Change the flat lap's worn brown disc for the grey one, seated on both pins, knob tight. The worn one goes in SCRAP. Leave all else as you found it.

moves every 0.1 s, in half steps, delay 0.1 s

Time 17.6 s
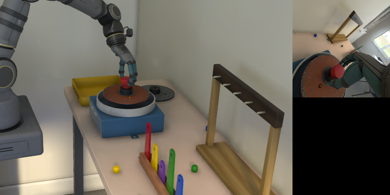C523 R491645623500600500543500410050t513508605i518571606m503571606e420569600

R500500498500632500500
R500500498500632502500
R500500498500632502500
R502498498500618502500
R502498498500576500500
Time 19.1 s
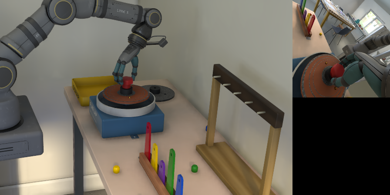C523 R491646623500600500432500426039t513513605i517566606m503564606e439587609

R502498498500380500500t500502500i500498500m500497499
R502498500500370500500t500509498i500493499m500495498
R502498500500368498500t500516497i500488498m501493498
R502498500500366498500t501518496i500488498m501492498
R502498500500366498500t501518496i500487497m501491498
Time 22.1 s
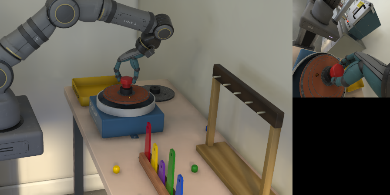C523 R491646623500600501404500527036t514514604i518564605m503562606e444583592

R502498498498428500500
hold
hold
R502498498500500500500
hold
hold
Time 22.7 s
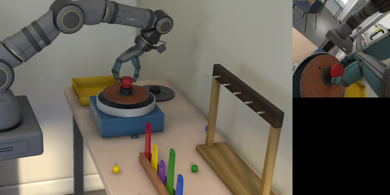C523 R491645623500600500401500484036t514514604i518564605m503562606e446588598

R500500498500500500500
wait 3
R502498498500502500500t501513498i499492499m501495499
R502498498500506500500t500504500i500498500m500499500
R502498498500512500500t500499500i500501500m500501500
R502498498502524500500t500499500i500501500m500501500
R502500498500548500500t500498500i500502500m500501500
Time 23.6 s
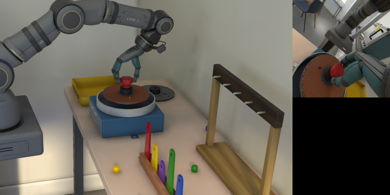C523 R491645623500600500401499487038t513513605i518565606m503563606e446588597

R500500498500574500500t501498500i500502500m500502500
R500498500500602500500t500494500i500506500m500507499
R500498500500620500500t500496500m500507499
R500498498500630500500i499503500m500504499
R500498498500632500500i499500500
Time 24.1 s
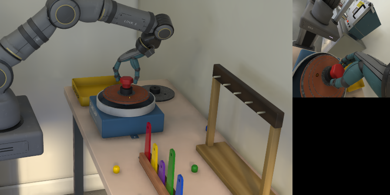C523 R491646623500600500411500546049t513509605i519570606m503570606e443582591

R500498498502632500500
R500498500502632500500t499500500
R500498500500632500500
R500500498500632500500
R500500498500632500500
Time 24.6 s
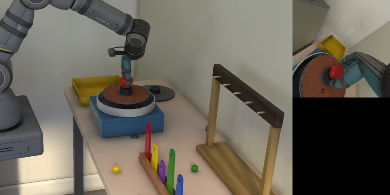C523 R491645623500600500495500600050t513508605i518571606m503571605e425567584

R500502496500628500500
R502500498500608500500
R502498500500584498500
R502498500500568498500
R502498500500562500500
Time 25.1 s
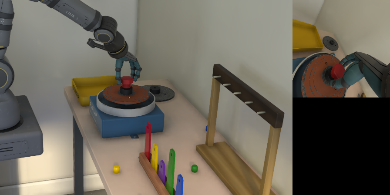C523 R491646622499600500575501566050t512508605i518571606m503571605e408561581

R502500502500560500500
R502500502500560500500
R502500500500562500500
R504498498500564500500
R504498498500572498500
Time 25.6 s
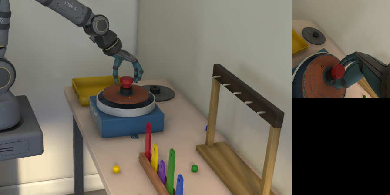C523 R490646623499600500597501524050t512508605i518571606m503571605e405561582

R504498500500594498500
R504498498500618498500
R504498500500630498500
R502500500500634498500e560534577
R500500500500634500500
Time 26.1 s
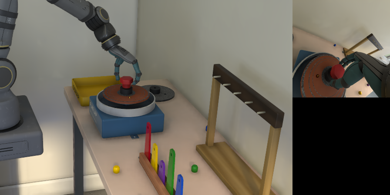C523 R491645622500600500587500450050t512508605i518571606m503571605e411563590

R500500500498634500500
R500500498498634502500
R500500498498632502500
R500500498500632500500
R502500498500632500500
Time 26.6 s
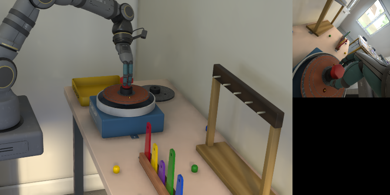C523 R491645623500600500500500400050t512508605i518571606m503571605e427575606

R502500498500632500500
R502498498500614502500
R500498498500572502500
R500498498
hold
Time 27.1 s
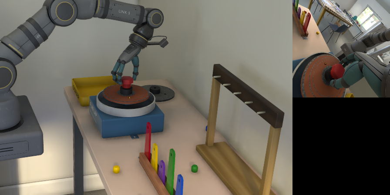C523 R491645623500600500421500439050t512508605i518571606m503571605e440588608

hold
Rt500502500m500498500
R500500498500496500500t500505500i500496500m500495500
R500498498500488500500
R500498500500476500500t500505500i500496500m500495500
R500498500500452500500t500504500i500495500m500495500
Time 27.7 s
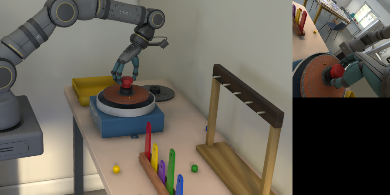C523 R491645622500600500420499439044t513511605i518568606m503567605e440588608

R500500498500426500500t500504500i500495500m500495500
R500500498500398498500t500499500i500499500m501500500
R502498498500380498500t500507499i500496499m500499499
R502498500500370500500t501514497i500492498m500497499
R502498500500368500500t501518497i500489498m500494499
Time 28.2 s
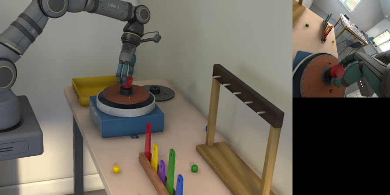C523 R491645622500600500469500405039t513513605i517565606m503564605e431580608

R502498500500368500500t501517497
R502498498500368500500t501518497i500487498m501493499
R502498498500366500500t501518496
R502498500500366500500i500488498
R502500500500368500500
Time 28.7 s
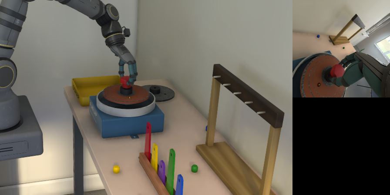C523 R491645622500600500567500426036t513515605i518564605m503563605e415566596

R500500500502372500500
R500500500502392500500
R500500500502414500500
R500500502500430500500
R500500500500436500500
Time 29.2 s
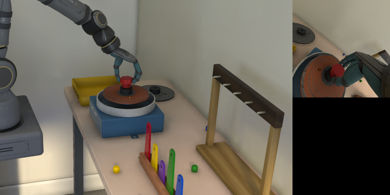C523 R491645622500600500600500507036t513515604i518564605m503563605e405561583

R502500500500438500500
R502500500500440500500
R502500500500440500500
R502500502500438500500
R500500502500426500500
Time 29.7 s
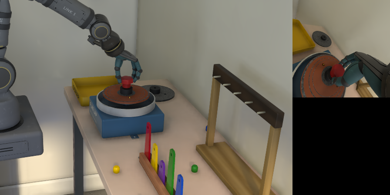C523 R491645622500600500585500553036t513515604i518564605m504564605e406561581

R500498502500402500500
R502498502502380500500
R502498502502368500500
R502498502502366500500
R500498500500366500500
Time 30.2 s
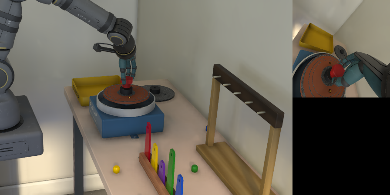C523 R491645622500600500524500597036t513515604i518564605m504563605e418564584

R500498500500366500500
R500498500500366500500
R500498500500366500500
R500500500500366500500
R500500500498366500500
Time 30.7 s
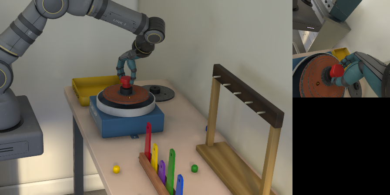C523 R491645622500600501428500570036t513515604i518564605m504563605e439577589

R500498498498368498500
R500498500498388498500
R500498500498432500500
hold
R502498498
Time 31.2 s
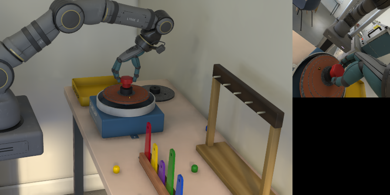C523 R491645623500600500401500487036t513515604i518564605m504563605e446588597

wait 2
Rt501510498i499494499m500496499
R502498498500502500500t500501500i500499500m500499500
R500498498500510500500t500499500i500501500m500501500
R500500498500522500500t500498500i500501500m500501500
R500500498500548498500t500498500i500502500m500502500
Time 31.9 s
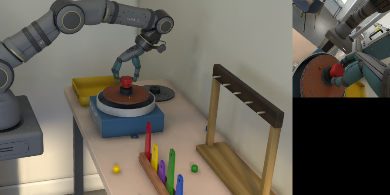C523 R491645622499600500401499487039t513513605i518565606m503564606e446588597

R500500500500576498500t501498500i500503500m500503500
R500498500500602500500t501495500i500505500m500506500
R500498498502620500500t500496500
R502498498502630500500i500502500e446436465
R500498498502632500500
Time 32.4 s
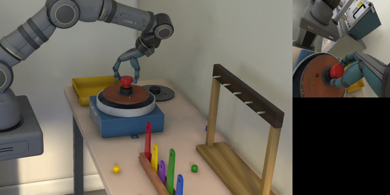C523 R491645623500600500411500546048t513509604i518570606m503569606e443582591

R500498500500632502500
R500498500500632500500
R500498498500632500500
R500498498500632500500
R500500498500632500500
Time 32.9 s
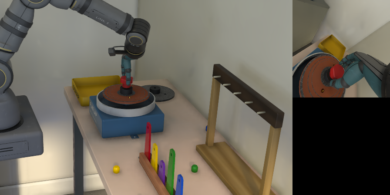C523 R491645623500600500495500600050t513508604i518570606m503571606e425567585

R500502498500628500500
R502500498500608498500
R502498498500584498500
R502498500500568498500
R502500502500562500500
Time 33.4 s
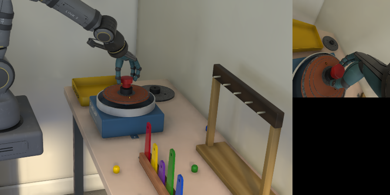C523 R491645622500600499576501566050t513508604i518570606m503571606e407561581

R502500502502562500500
R502500502502562500500
R502498500500564500500
R504498500500564500500
R504498498500574498500
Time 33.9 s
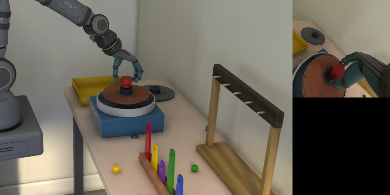C523 R490645623499600500597501523050t513508604i518570606m503571606e405561582

R504498498500598498500
R504498498500618498500
R504498500498630498500
R502500500498634500500
R500500500500634500500
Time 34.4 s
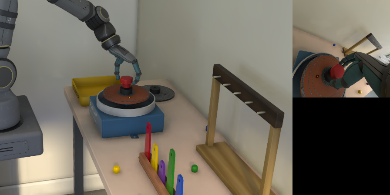C523 R491645622500600500586500449050t513508604i518570606m503571606e411563590

R500502498500634500500
R500500498500634500500
R500500498498634502500
R500500498498632502500
R500500500500632500500
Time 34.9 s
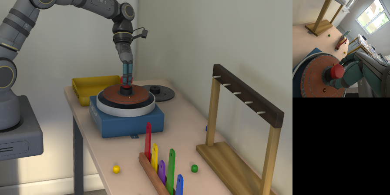C523 R491645622500600500497500400050t513508604i518570606m503571606e427575605

R502500498500632500500
R502498498500610500500
R502498498500566502500
hold
hold
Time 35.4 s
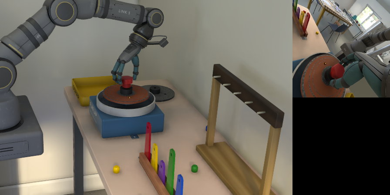C523 R491645622500600500421500439050t513508604i518570606m503571606e440588608

R500500498500500500500
hold
Rt500506500i500495500m500495500
R500498498500498500500
R500498498500494500500m500494500
R500498500500486500500t500504500i500495500m500494500
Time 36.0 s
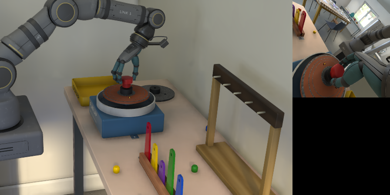C523 R491645622500600500419500441042t513512605i518566606m503567606e440588608

R500500500500468500500t499500500i500494500m500494500
R500500500502442500500i500499500m500497500
R502500498502414500500t499506499i499496499m500498499
R502500500500390500500t500514498i499492498m500497498
R502500500500374498500t501519497i499488498m500494498
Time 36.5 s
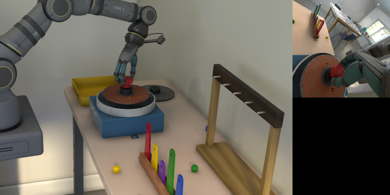C523 R491645622500600500449500414038t513513604i518564605m503563606e436584609

R502498500500368498500
R500498500500366500500t501518496i500487497m501493498
R500498500500366500500
R502498500500366500500
R502498500500366500500i500488498
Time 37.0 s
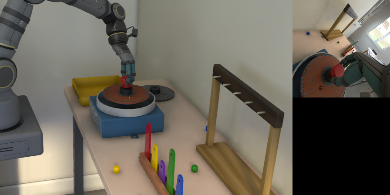C523 R491645622500600500548500412036t513515605i518564605m503563605e420570601

R500498500500368500500
R500498500500368500500
R500500500502378500500
R500500500502400500500
R500500500502422500500
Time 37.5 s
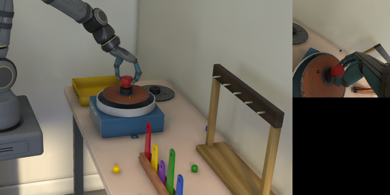C523 R491645622499600500600501494036t513515604i518564605m503563605e407562585

R500500500500434500500
R500500500500438500500
R502498500500438500500
R502498500500438500500
R502498500502438500500
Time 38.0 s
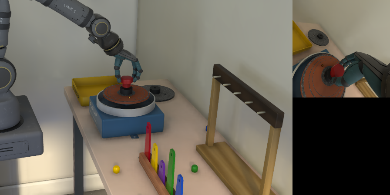C523 R491645622500600499590500544036t514515604i518564605m503563605e405561581

R502498500502436502500
R502498502502416502500
R502498502502392502500
R502496502502372502500
R502496502502366502500
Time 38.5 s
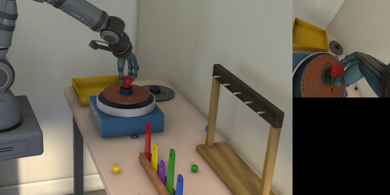C523 R491645622500600499544501590036t514515604i518564605m503563605e412562583

R500496502502366500500t499517497m500493499
R500496500502366500500
R500496500502366502500
R500496500500366502500
R502496500500368502500
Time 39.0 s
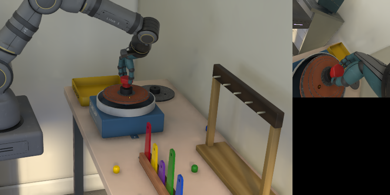C523 R491645622500600500444500583036t513515605i518563605m503563606e433572587

R500494500500368500500
R500494500500368500500
R500494500500372500500
R500494500500408502500
hold
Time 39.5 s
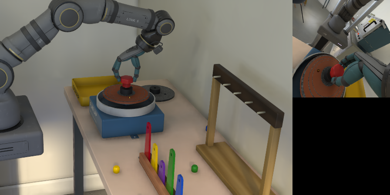C523 R491645622500600500400500496036t513515605i518564606m503563606e445586595

R500494500498486500500
hold
hold
R500498498
hold
hold
hold
R500498498
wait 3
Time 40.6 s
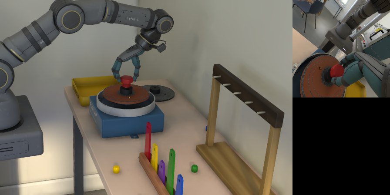C523 R491645622500600500401500485036t513515605i518564606m503563606e446588597

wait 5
R500496500t500511498i499493499m501496499
R500494500500504500500t500502500i500499500m500499500
R500494500502510500500t500499500i500501500m500501500
R500494500502522500500t500499500i500501500m500502500
R500496500500548500500t500498500i500502500m500502500
R500498500500576500500t500498500i500502500m500503500
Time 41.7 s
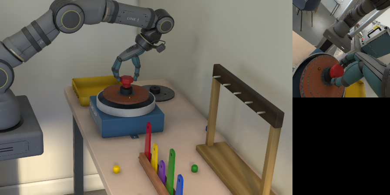C523 R491644622500600500400500494040t513513605i518566606m503565606e446588597

R500500498500602500500t500494500i500507500m500506500
R500500498500620500500t500496500i500504500
R500498498500628500500m500503499
R500498498500632500500
R502498498500632500500
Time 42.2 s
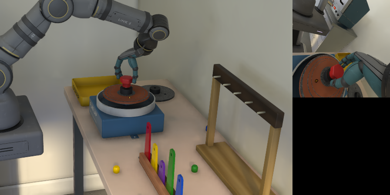C523 R491644623500600500429500571050t512508605i518571606m503570606e440578589

R502498500502632500500i499500500
R500500498502632500500
R500500498500632500500
R500502498500632500500
R500502498498630500500
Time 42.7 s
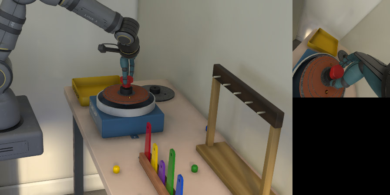C523 R491644622500600500526500597050t513508605i518571606m503570605e420565583

R500500498500608500500
R502498500500586498500
R502498500500570498500
R502500502500564500500
R502498502502562500500
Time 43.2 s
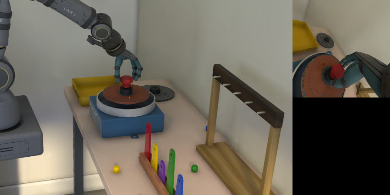C523 R491644622500600499585501553050t513508605i517571606m503570605e406561581

R502500502502562500500
R502500500500564500500
R504500498500566498500
R504498498498580498500
R504498498500604498500
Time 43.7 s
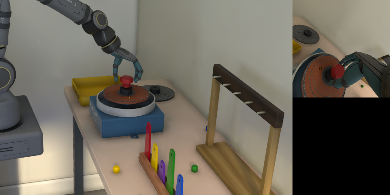C523 R490645623499600500600501506050t513508605i517571606m503570605e405561582

R504498500500622498500
R504500500500632498500
R502500500500634500500
R500500498500634500500e569546578
R500500498498634500500
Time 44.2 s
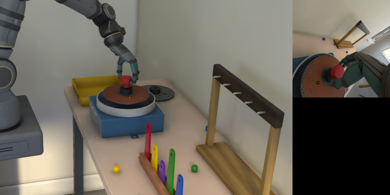C523 R491644623500600501562501422050t513508605i517571606m503570605e416565593

R500500498498632500500
R500502498498632502500
R500500498500632502500
R502500498500632500500
R502500498500632500500
